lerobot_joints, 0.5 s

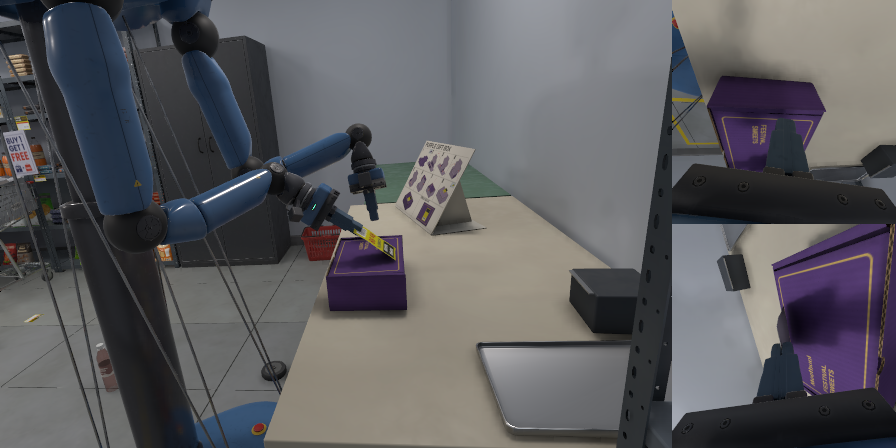R joints -54 -7 106 -48 -72 -27, 447 20 956, 81 -9 -57, -57 6 -82, 0. L joints 6 7 103 22 -103 -98, 495 177 937, 12 -36 -93, 98 -12 17, 0. Torso joints 766. Base. Camera 461 -835 1222, -7 96 -28, 99 4 -9
{"right_j1.pos": -54.0, "right_j2.pos": -6.5, "right_j3.pos": 106.4, "right_j4.pos": -48.2, "right_j5.pos": -72.3, "right_j6.pos": -26.7, "right_grip.pos": 0, "left_j1.pos": 6.0, "left_j2.pos": 6.7, "left_j3.pos": 102.5, "left_j4.pos": 22.1, "left_j5.pos": -103.3, "left_j6.pos": -98.3, "left_grip.pos": 0, "t1.pos": 766.3, "forward.pos": 0.0, "left.pos": 0.0, "turn_left.pos": 0.0}

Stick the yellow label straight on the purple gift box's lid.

{"right_j1.pos": -57.4, "right_j2.pos": -8.1, "right_j3.pos": 100.5, "right_j4.pos": -51.2, "right_j5.pos": -69.9, "right_j6.pos": -18.3, "right_grip.pos": 0, "left_j1.pos": -2.3, "left_j2.pos": 7.4, "left_j3.pos": 101.0, "left_j4.pos": 20.7, "left_j5.pos": -102.7, "left_j6.pos": -89.6, "left_grip.pos": 0, "t1.pos": 766.3, "forward.pos": -0.1, "left.pos": 0.0, "turn_left.pos": 0.0}
